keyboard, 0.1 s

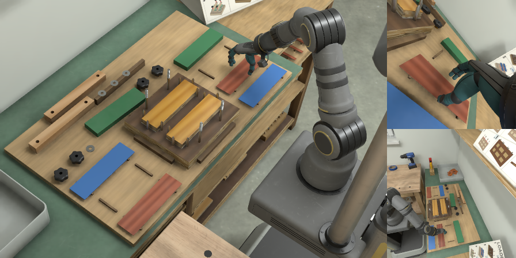R 226 1275 1291, 0 100 0, -80 0 59, 53, tips 13 7 104, 18 72 105, 4 73 106. Base. Camera 1326, 5 78 63, 100 -6 0

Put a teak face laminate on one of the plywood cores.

> f3 x3 thumb 0 3 0 index 0 -2 0 middle 0 -1 0
